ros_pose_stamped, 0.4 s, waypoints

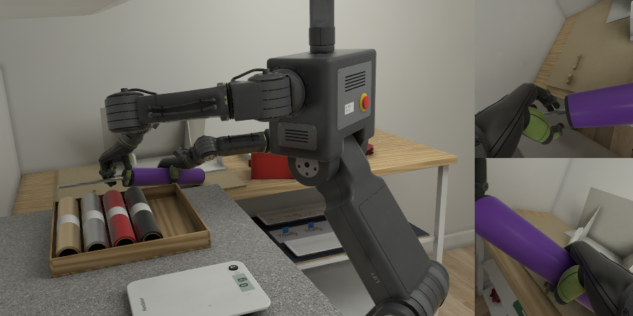R 598 49 42, 33 26 -91, 94 -10 31, 19, tips 15 25 123, 21 65 124, 4 52 124, -12 56 120, -27 74 109. L 592 230 115, -1 5 -100, -96 -28 0, 29, tips 15 -25 124, 24 -69 126, 6 -69 125, -10 -40 65, -22 -40 58. Base. Camera -562 1130 579, 59 -76 -28, -80 -60 -5
right_pose: {position: {x: 0.5975, y: 0.0489, z: 0.0423}, orientation: {x: 0.711, y: 0.669, z: 0.216, w: 0.018}}
right_gripper: {position: 0.0188}
right_thumb: {thumb_x: 0.0147, thumb_y: 0.0246, thumb_z: 0.1226}
right_index: {index_x: 0.0207, index_y: 0.0647, index_z: 0.1237}
right_middle: {middle_x: 0.0037, middle_y: 0.0521, middle_z: 0.1243}
right_ring: {ring_x: -0.0121, ring_y: 0.0557, ring_z: 0.1199}
right_little: {little_x: -0.0272, little_y: 0.0735, little_z: 0.1086}
left_pose: {position: {x: 0.5924, y: 0.2299, z: 0.1151}, orientation: {x: -0.800, y: 0.599, z: 0.018, w: 0.016}}
left_gripper: {position: 0.0290}
left_thumb: {thumb_x: 0.0153, thumb_y: -0.0248, thumb_z: 0.1240}
left_index: {index_x: 0.0241, index_y: -0.0690, index_z: 0.1255}
left_middle: {middle_x: 0.0063, middle_y: -0.0688, middle_z: 0.1250}
left_ring: {ring_x: -0.0102, ring_y: -0.0404, ring_z: 0.0655}
left_little: {little_x: -0.0218, little_y: -0.0397, little_z: 0.0582}
base: {forward: 0.0000, left: 0.0000, turn_left: 0.000}

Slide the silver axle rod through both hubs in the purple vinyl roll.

right_pose: {position: {x: 0.5966, y: 0.0494, z: 0.0447}, orientation: {x: 0.711, y: 0.669, z: 0.216, w: 0.016}}
right_gripper: {position: 0.0040}
right_thumb: {thumb_x: 0.0152, thumb_y: 0.0475, thumb_z: 0.1167}
right_index: {index_x: 0.0206, index_y: 0.0584, index_z: 0.1226}
right_middle: {middle_x: 0.0041, middle_y: 0.0503, middle_z: 0.1234}
right_ring: {ring_x: -0.0119, ring_y: 0.0536, ring_z: 0.1192}
right_little: {little_x: -0.0268, little_y: 0.0724, little_z: 0.1087}
left_pose: {position: {x: 0.6011, y: 0.3401, z: 0.1585}, orientation: {x: -0.734, y: 0.662, z: -0.094, w: -0.120}}
left_gripper: {position: 0.0284}
left_thumb: {thumb_x: 0.0153, thumb_y: -0.0247, thumb_z: 0.1240}
left_index: {index_x: 0.0240, index_y: -0.0695, index_z: 0.1253}
left_middle: {middle_x: 0.0063, middle_y: -0.0686, middle_z: 0.1247}
left_ring: {ring_x: -0.0104, ring_y: -0.0406, ring_z: 0.0652}
left_little: {little_x: -0.0214, little_y: -0.0388, little_z: 0.0596}
base: {forward: 0.0000, left: 0.0001, turn_left: 0.000}
